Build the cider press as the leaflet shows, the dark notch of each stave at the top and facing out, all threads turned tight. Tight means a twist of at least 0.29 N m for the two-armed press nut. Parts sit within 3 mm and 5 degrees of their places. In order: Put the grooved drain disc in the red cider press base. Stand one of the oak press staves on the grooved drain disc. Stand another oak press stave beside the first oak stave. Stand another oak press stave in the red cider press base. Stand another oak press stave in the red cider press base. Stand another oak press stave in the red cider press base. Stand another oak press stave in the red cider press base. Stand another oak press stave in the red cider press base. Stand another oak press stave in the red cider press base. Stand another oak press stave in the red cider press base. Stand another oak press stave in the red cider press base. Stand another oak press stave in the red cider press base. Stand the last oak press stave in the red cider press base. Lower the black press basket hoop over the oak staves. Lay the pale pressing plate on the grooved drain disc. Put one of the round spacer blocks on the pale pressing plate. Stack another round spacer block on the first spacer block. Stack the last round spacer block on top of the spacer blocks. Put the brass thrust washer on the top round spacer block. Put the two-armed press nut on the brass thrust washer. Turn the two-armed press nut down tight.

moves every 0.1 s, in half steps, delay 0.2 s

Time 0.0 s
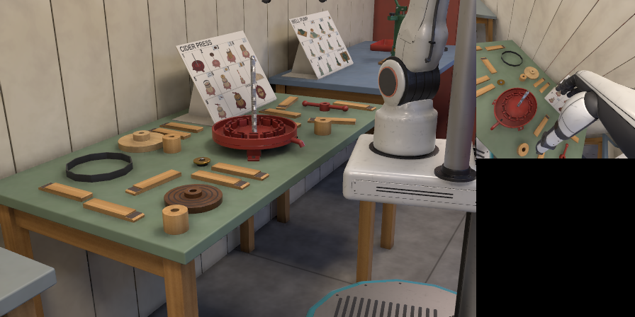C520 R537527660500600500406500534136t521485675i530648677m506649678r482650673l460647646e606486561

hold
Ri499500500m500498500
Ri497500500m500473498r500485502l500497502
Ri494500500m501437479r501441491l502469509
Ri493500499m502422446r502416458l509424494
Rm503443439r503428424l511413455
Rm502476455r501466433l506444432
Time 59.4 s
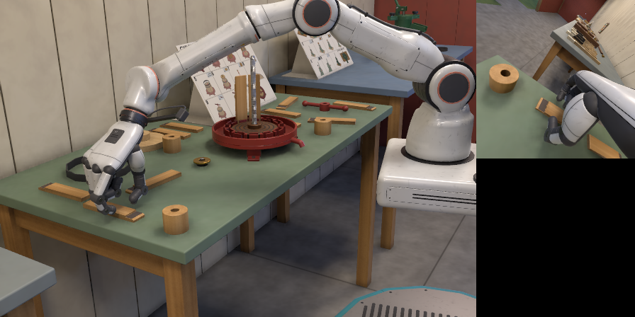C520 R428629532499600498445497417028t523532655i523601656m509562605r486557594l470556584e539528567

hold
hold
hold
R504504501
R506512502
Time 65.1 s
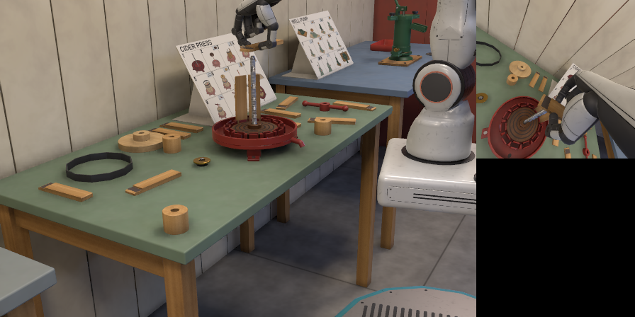C520 R509562650501600504425497566016t524540654i524592656m509564589r486560579l469560572e618483568

hold
hold
hold
hold
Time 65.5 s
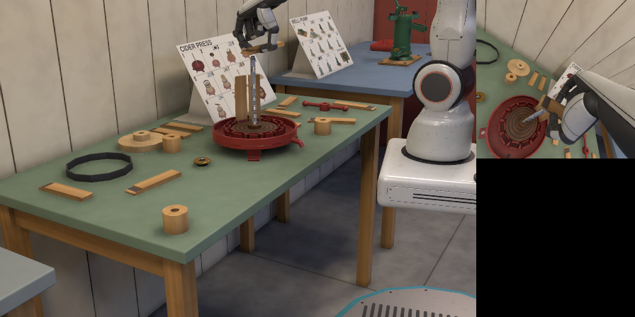C520 R510564651501600506426497567016t524540654i524592656m509564589r486560579l469560572e618483568

hold
R501500498
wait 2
R502498501
R502500501t501513495i502487495r500501500
R499506502500502500500t501512496i502488496
R499514504t501511496i502489496
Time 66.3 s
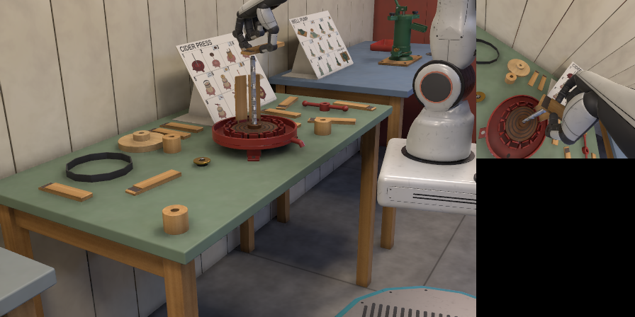C520 R510564651501600506426497567016t524540654i524592656m509564589r486560579l469560572e618483568

R499518502t501510496i501490496
R502516501t501509497
Ri501491497
hold
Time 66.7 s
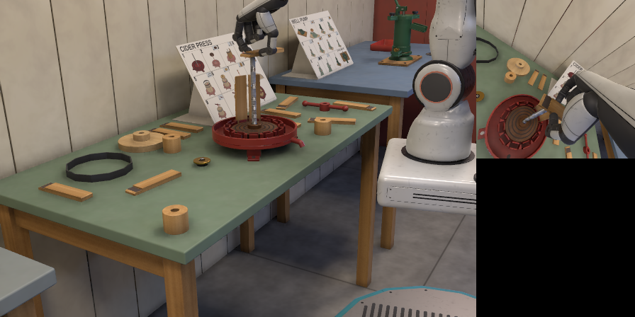C520 R510567651501600506427497568016t524540654i524592656m509564589r486561580l469560572e617483569

Rt501508498
R501506498500500500500
hold
Rt501507498i501493498
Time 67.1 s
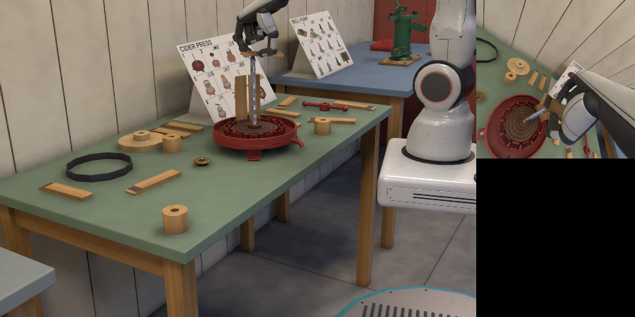C520 R510567651501600506427497568017t524540654i524592656m509564589r486561580l469560572e617483569

Rt501505499i501495499
R502502499t501504499i500496499
R502504499t501503499
Ri500497499
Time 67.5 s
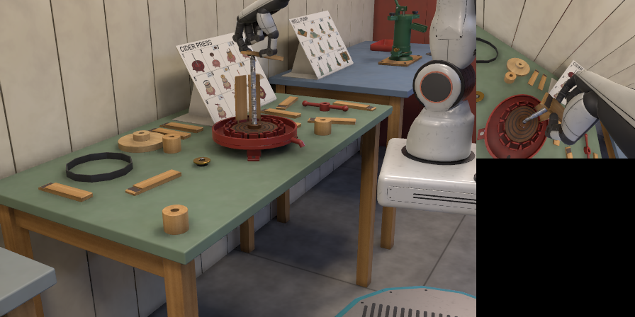C520 R510567651501600506427496568017t524540654i524592656m509564589r486561580l469560572e618483569

R502506501t501502500m500499501r499500501l501499501
R503508503m500499502r500499502l501499502
R503512503i500498499m500499503
R502518501t500502499m500499504r500499502l501499502
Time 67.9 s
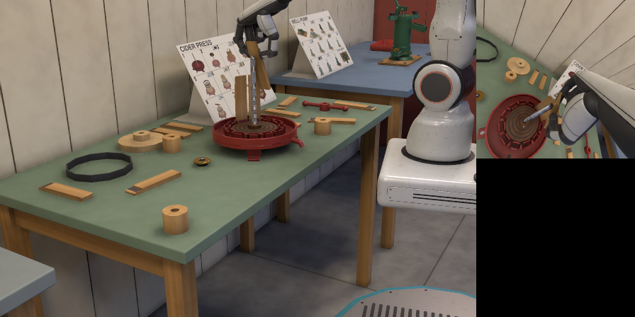C520 R510569652501600506427497568018t525539654i524592657m509564590r486561580l469559573e617483569

R502520501r500499502l501499502
R502522501m500499503r500499502
R500518500r500500502l501499502
R501514498
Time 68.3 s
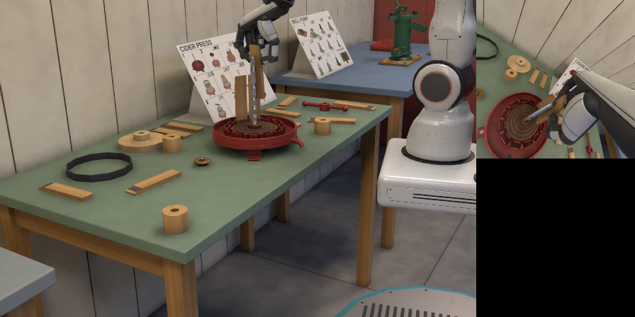C520 R510573652501600506427497568017t525539654i524592656m509563594r486559583l469558576e617483569

R501508498m500500501r500500501
hold
hold
Rm500500501
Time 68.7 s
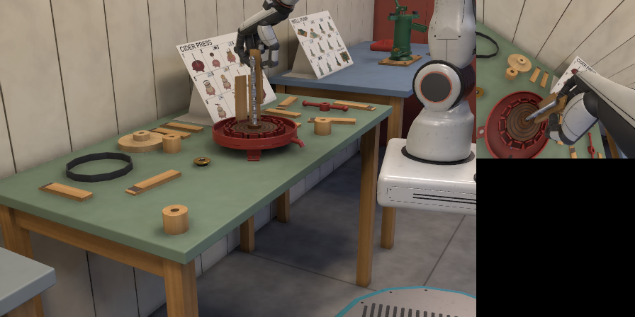C520 R510576652501600506427497568017t525539654i524592656m509562595r486559585l470557577e616483570

R503498503t500503499i500497499r500500501l500500501
R515502515497500503500t501506498i501495498m500501499r499500499l500501499
R525508528494500505500i501494498m500501496r499501497l500501497
R536514542494500507500t500507499m500500496
R542518550494498507500t500506499i501494498m500500496r500501496l500501497
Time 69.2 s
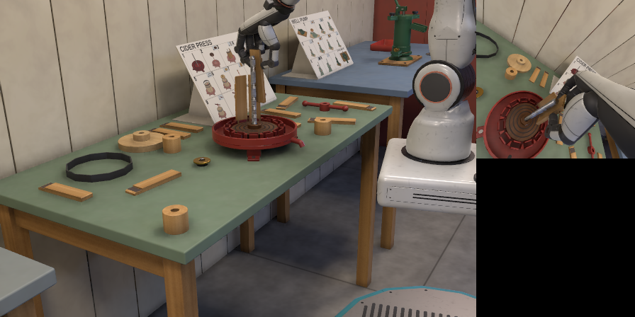C520 R511576653500600505427497568017t525539654i524592656m509562596r486559585l469557577e616483570

R541518553494494507500m500501497r500501497l500501498
R533518553494488505500m500501497l500501498
R522524546495484503500
R511530534493484504500
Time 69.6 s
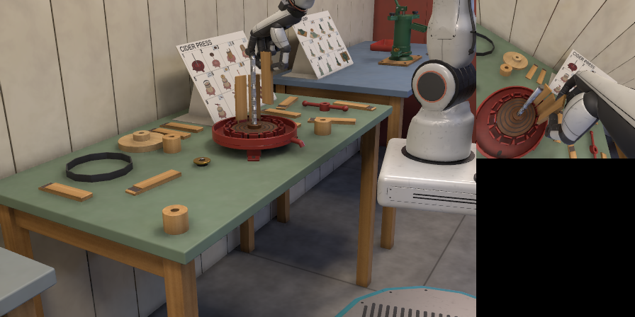C520 R519580662495600500425496566017t524540655i524592656m509563591r486560581l469559573e614483572

R503532520492488506500
R500534506494494507500
R497530495494498505500
R498526493494500505500
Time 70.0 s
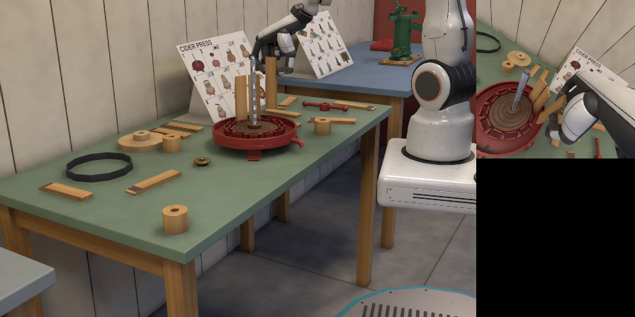C520 R521586670492599493418497557017t524540655i524592656m509564589r486560580l468559573e609484580

R499516496
hold
hold
hold
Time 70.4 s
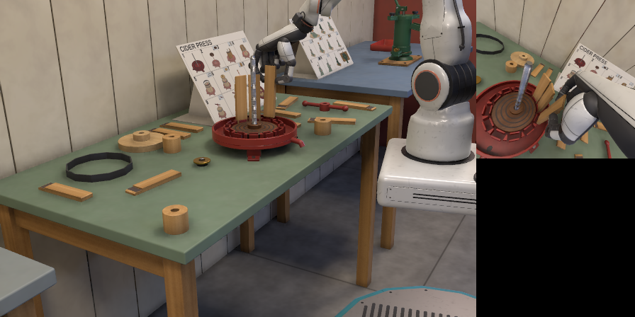C520 R520592669489599490418497557017t524540655i524592656m509564589r486560580l468559572e607485583

hold
R499498498
hold
R501498498
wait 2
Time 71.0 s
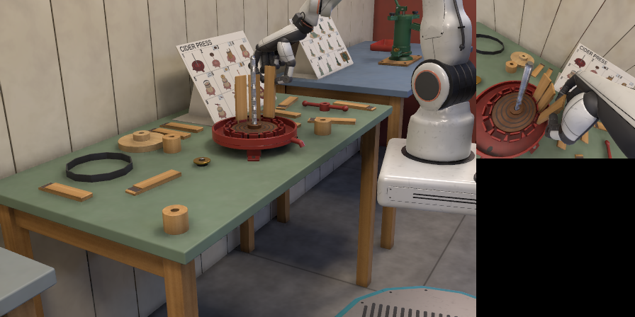C520 R520591669489599490418497557017t524540655i524592656m509564589r486560580l468559572e607485583

R501498498498498501500
R499496498495498503500
R498498499493500502500
hold
R501504498
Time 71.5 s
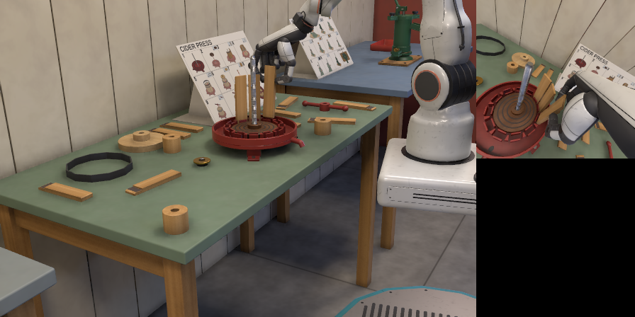C520 R520591668488599488417497556017t524540655i524592656m509564589r486560580l468559572e607485584

R501506498
R501508498
R501508498
R499508496502500499500
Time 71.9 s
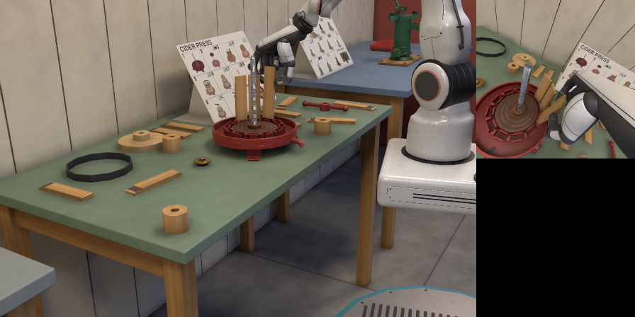C520 R520592668488598486417498556017t524540655i524592656m509564589r486560580l468559572e607485585

R499510496505500497500
R499506496
R501502498
hold
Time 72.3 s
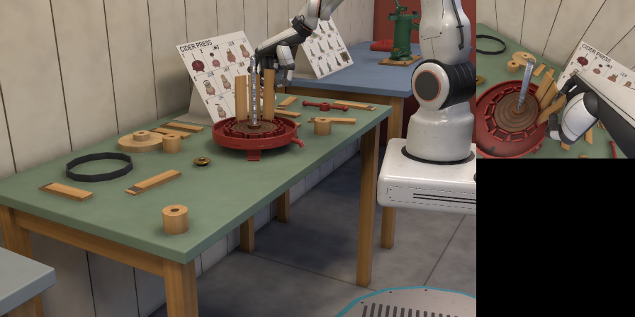C520 R520595668489599488417498556017t524540655i524592656m509564589r486560580l468559572e606485585

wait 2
R501500498t500503499i500497499
R501502498t501500500i500499500
Rt500499500i500501500
R502502501t500498500i500502500
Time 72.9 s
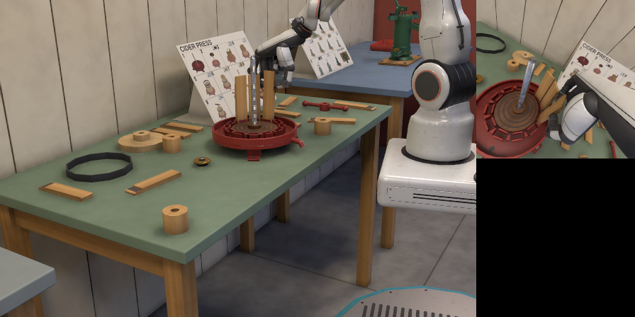C520 R520595668489599488417498556017t524539655i524592656m509564589r486560580l468559572e606485585

R503502503t500498500i500503500
Rt500497500
Rt499494500i499507499m500499506r500499502l501498503
Rt499496500i499506500m500498510r500497509l501497505
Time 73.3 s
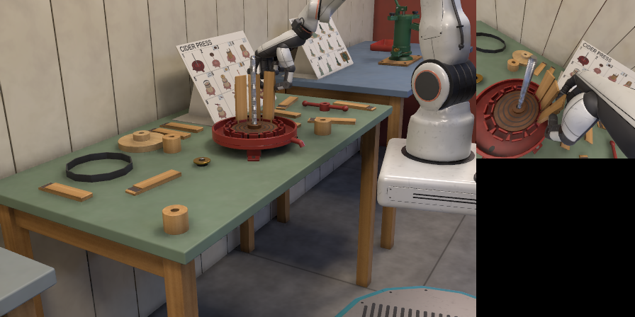C520 R520596668489599488417498556020t524537655i524594657m509564589r486560580l468559572e606485585

Rm500497511l501497508
Ri500501500m500500509r500499504
Rm500501506r500500503l501500504
Rr500500503l501500502
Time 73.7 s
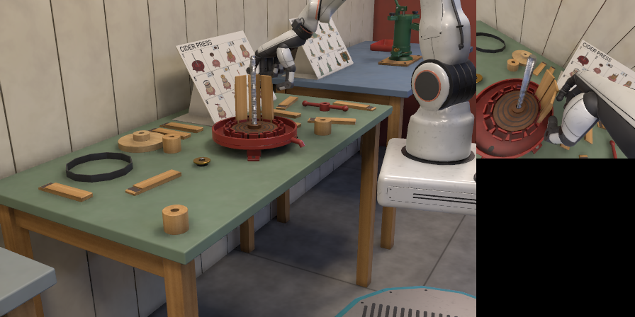C520 R520596668489599488417498556027t524533655i523601657m509561599r486558587l469556578e606485585

Rm499500502r500498504l501500503
Rr500500503
Rr500500503l500500502
R502498501
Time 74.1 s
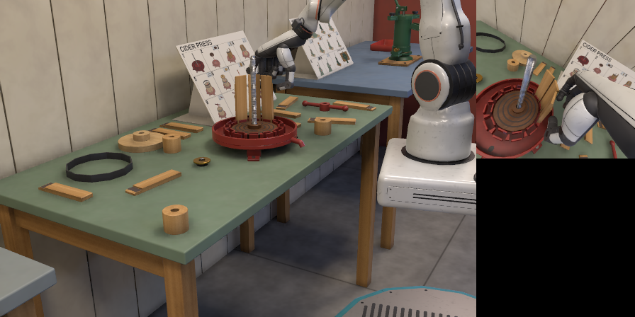C520 R520596668489599488417498556028t523532655i523601656m509562604r486557591l470556582e606485585

R506496508
R511494513
R513488518500498500500
R513482518
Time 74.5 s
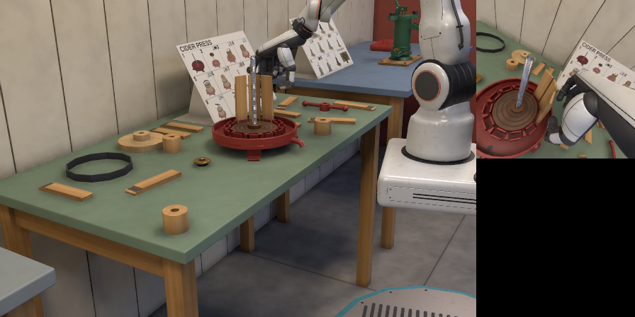C520 R520595669489599488417497556027t523532655i523601656m508562605r486557594l469556584e606485586

R513470518
R511458513
R505440510
R495424503496502499500
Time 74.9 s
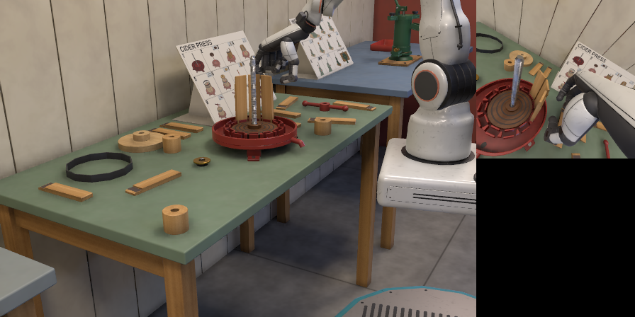C520 R523591673489599488417497555027t523532655i523601656m508562605r486557594l469556584e607485586

R473414480492502498500
R451414454487502494500
R434424433486506492500
R426440424486508492500
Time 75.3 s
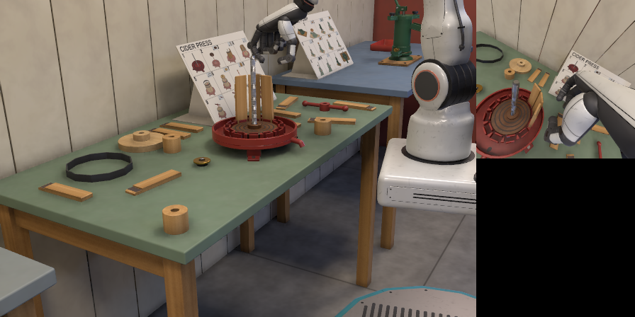C520 R520575671490598484418500557027t523532655i523601656m508562605r486557594l469556584e608485583

R422460417486508492500
R417478413486510490500
R417504412491510487500
R418522410496508486500
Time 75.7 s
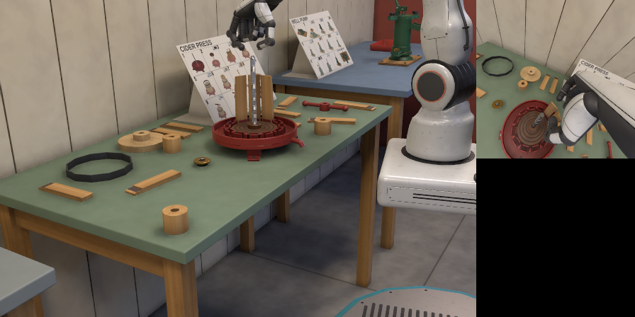C520 R504563654495597475422512561027t523532655i524601656m508562605r486557594l469556584e607484580

R422538411498504487500
R426548412501504488500
R429554415505504491500
R431556413506502493500
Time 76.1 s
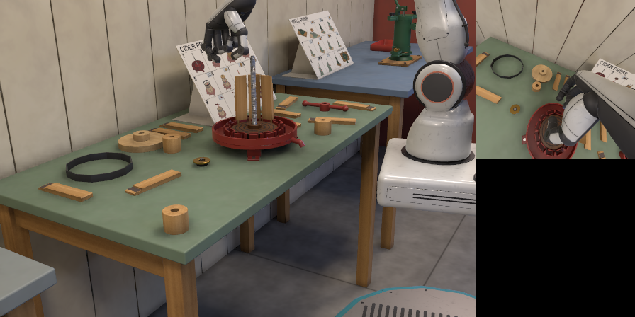C520 R486569635505596472428523565027t523532655i524601656m508562605r486557594l469556584e598486581

R433558414508500494500
R433560414511500497500
R435560415513500499500
R437560415512500501500
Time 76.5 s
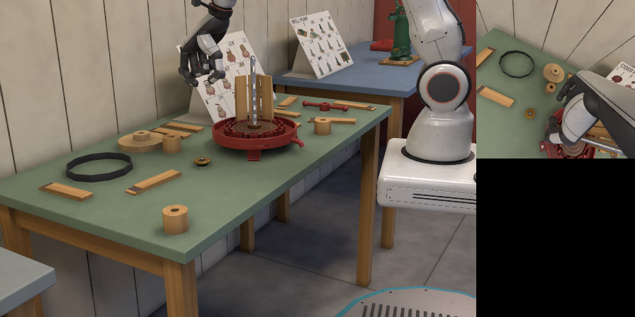C520 R473580620511597476430524568027t523532655i524601656m508562605r486557594l469556584e587489580

R439562416511500505500
R440564414512500508500
R443564415512498508500
R443566415512496510500
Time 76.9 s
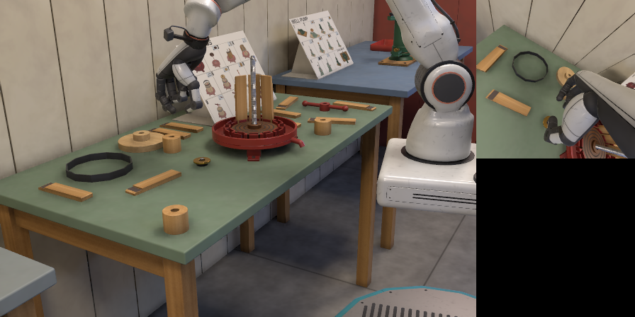C520 R456596600511598487431517570027t523532655i524601656m508562605r486557594l469556584e574494576

R444570419511494512500
R448572420511492513500
R456576429510492515500
R464576438506492514500
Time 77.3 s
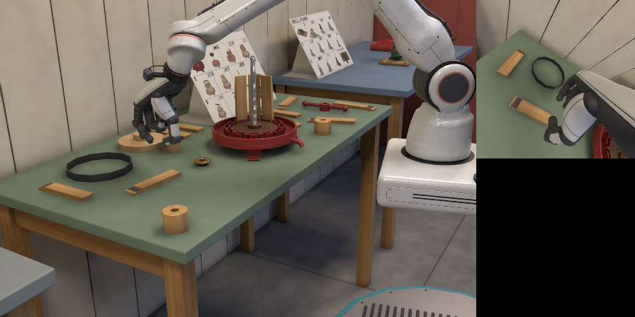C520 R443611582506600497428506569027t523532655i524601656m508562605r486557594l469556584e562502569

R478568460504494509500
R492550483
R499524498499498504500
hold
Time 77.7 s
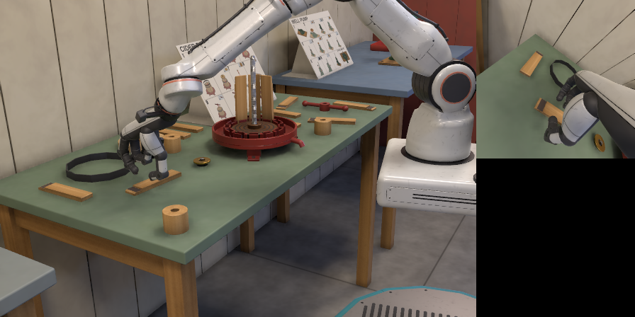C520 R435627571499600502424498565027t523532655i524601656m508562605r486557594l469556584e553510562

R503496505
hold
hold
hold
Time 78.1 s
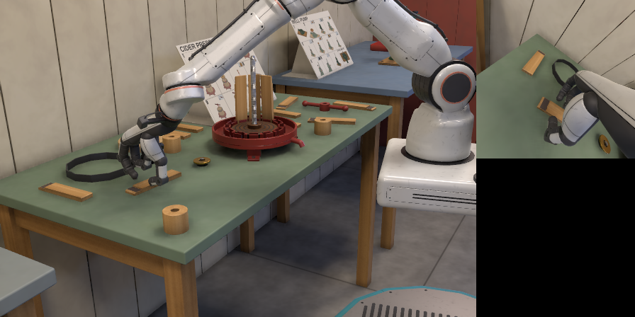C520 R435629570498600502424497565027t523532655i524601656m508562605r486557594l469556584e552511562

R503498503
R503498505
hold
hold
hold
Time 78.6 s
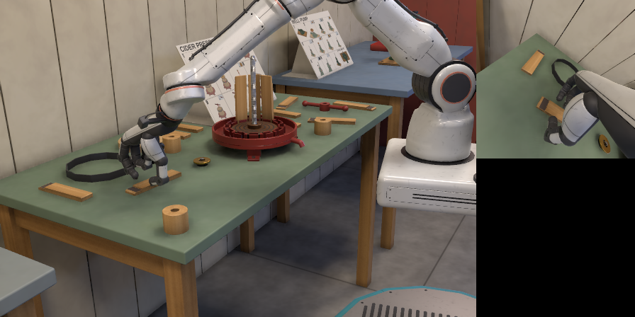C520 R435629571498600502424497565027t523532655i524601656m508562605r486557594l469556584e552511562

R501502502
R503510505
R503518505502502501500
R501518502
R500512500
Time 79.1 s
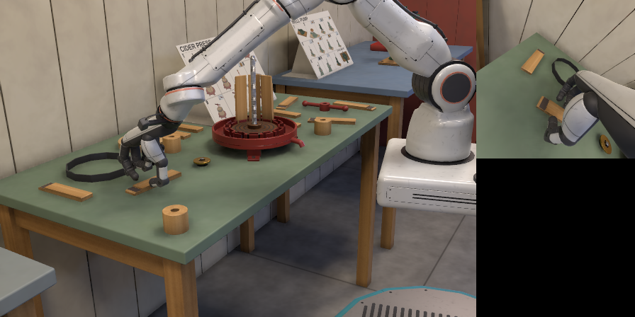C520 R435630571498600502424497565027t523532655i524601656m508562605r486557594l469556584e551512562

R502506501
R504506501
R502504501
R502506501
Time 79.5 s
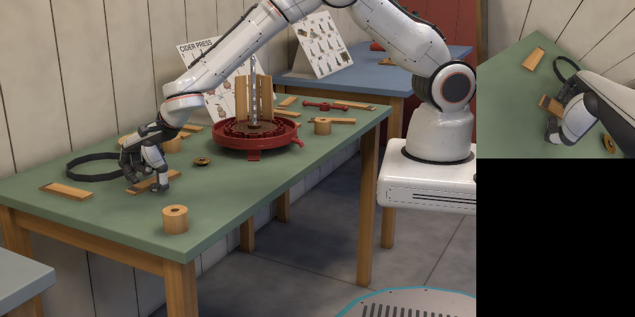C520 R435633572498600503425496566027t523533655i524601656m508562605r486557594l469556584e550513562

hold
Rt501507500i500495500
Rt501512501i501490501
Rt501513501i501489501
Rt501509501i501489501
Rt500497499i500498499
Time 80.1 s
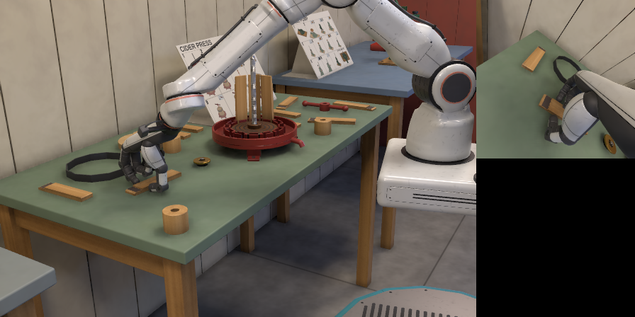C520 R434634571498600502425497565020t523538654i524597656m508562605r486557594l469556584e550514562

Rt501503497i502493496m501500497r500501497l501500498
Rt501509494i502488493m501500495r500500496l501501496
R506504500t501513495i502486494r500500496
Rt501515496i502485495m500500495r500500496l501501496
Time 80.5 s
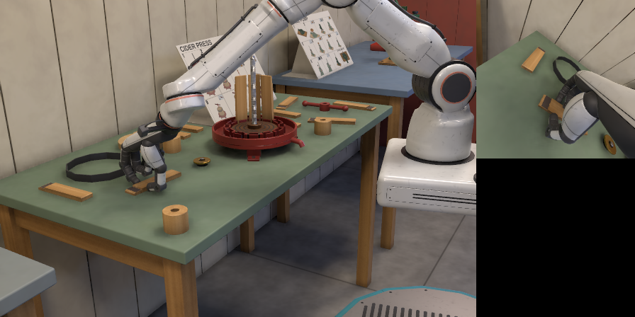C520 R434634572497600503425496566016t524540654i524593656m509562604r486557593l470556584e550514562

Rt502514496m500500496r500500496l501501497
Rm500500496r500501496l501501497
Rm500500496r500501496l500501497
Rm500500496r500501496l500501497
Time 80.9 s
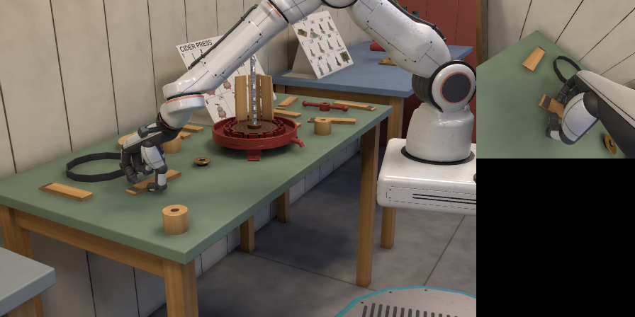C520 R434634572497600503425496566015t524541654i524592656m509562598r486557588l470557579e550514562

R505494504m500500496r500501496l500501497
R507474506m500501496r499501496l500501497
R512446516502500499500
R524420532506500495500m500502498r499502498l500501498
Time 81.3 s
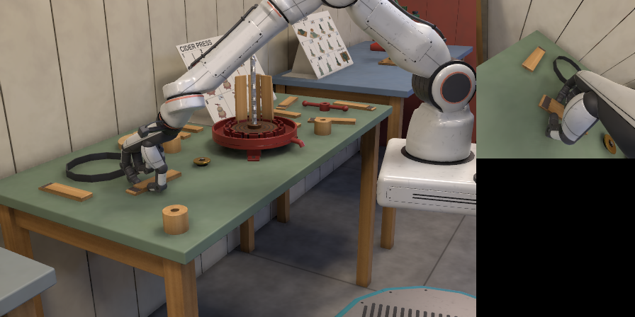C520 R435634572498600503425497565015t524540654i524592656m509562593r486558583l470559575e550513562

R537408550509500492500
R549408562509500490500
R555414568509500490500
R559418571511500491500
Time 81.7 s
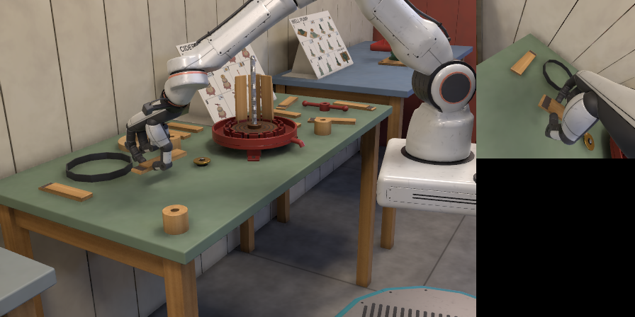C520 R440619578500600506424496565016t524540654i524592656m509564590r486560580l469560572e558505564

R562420572511500491500
R562422572511502491500
R562424572511502491500
R566422575511502491500
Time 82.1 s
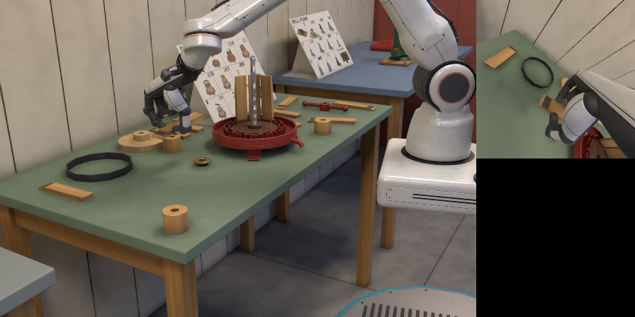C520 R451603591505599513424496565016t524540654i524592656m509564589r485560580l469560572e571496569

R568424576509504490500
R568426574509506492500
R568428574508508494500
R574428576507510496500
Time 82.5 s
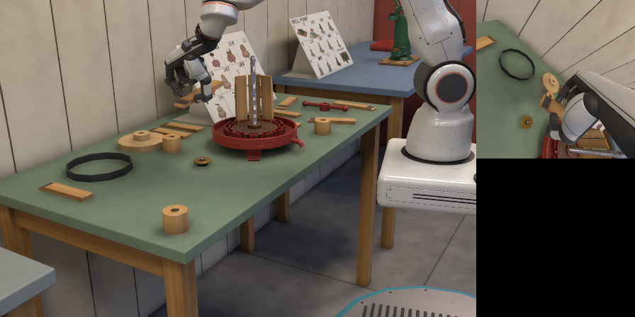C520 R467585609511597520425495566016t524540654i524592656m509564589r485560580l469560572e585489572

R575432578504516499500
R579438579499522504500
R584446583494530507500
R590452586488538511500
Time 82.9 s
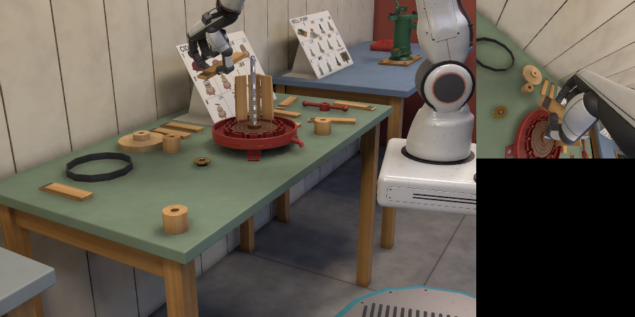C520 R482570625514596523430493571016t524540654i524592656m509564589r485560580l469560572e598485573

R590464584486544513500
R585480574487544515500
R567500557490536512500
R544520536494524507500
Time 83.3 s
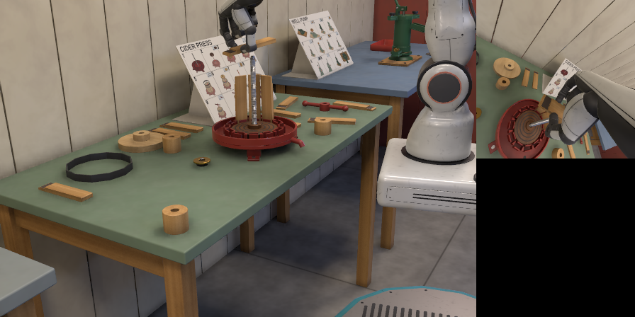C520 R501561642510599511452495587016t524540654i524592656m509564589r485560580l469560572e610483572

R520524516498512501500
R507516506500506500500
hold
hold
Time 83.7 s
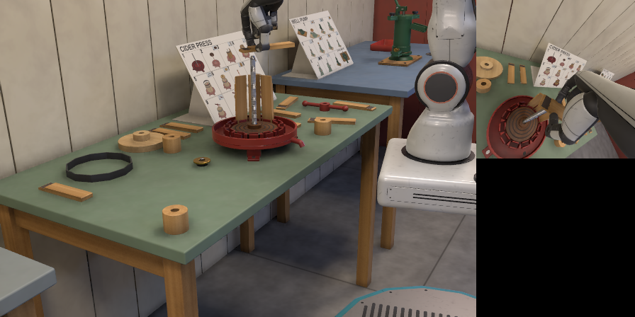C520 R510563649504600503469498595016t524540654i524592656m509564589r485560580l469560572e613483571

hold
hold
R502500499
R501500498
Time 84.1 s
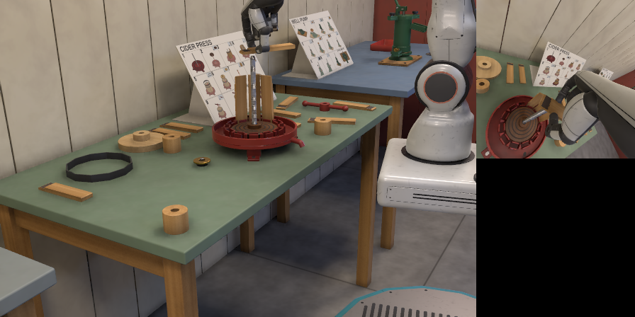C520 R510564650504600504470497595016t524540654i524592656m509564589r485560580l469560572e613483571

hold
hold
hold
R504506499
R504514501t501512496i502488495m500500499r500501499
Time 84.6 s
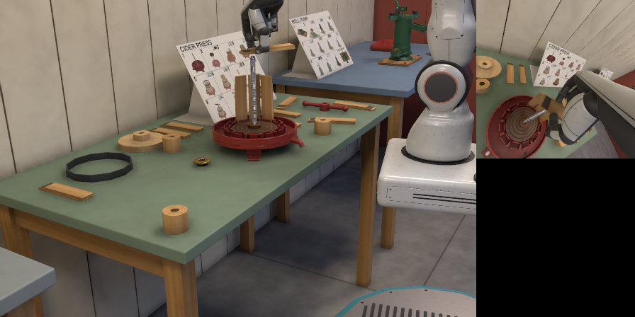C520 R510564650504600504470497595016t524540654i524592656m509564589r485560580l469560572e613483571

R504516501t501510497i502489496
R502514501i502490496
R502508499t501509497
Ri501491497
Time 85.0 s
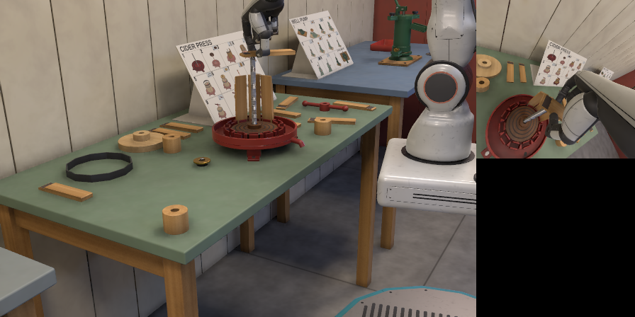C520 R511567650504600504470497595016t524540654i525592656m509564589r486561579l469560572e613483571

Rt500508497
Ri501492497
Rt500507498i501493498
Rt501505499i501495498
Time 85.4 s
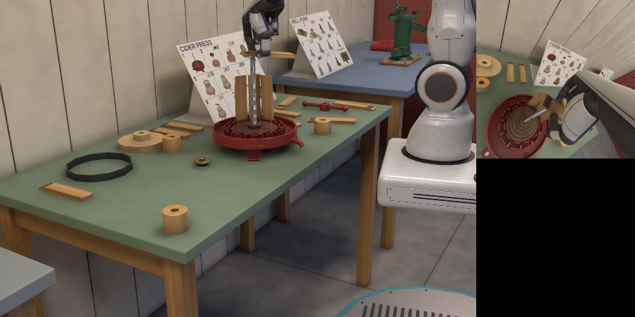C520 R511567650504600504470497595016t524540654i524592656m509564589r486561579l469560572e613483571

Rt501504499i501496499
R502504499t501503499
R502504501i501497499m500500501l500499500
R502506501t500502500i500497499m500500502r500500501l501499501
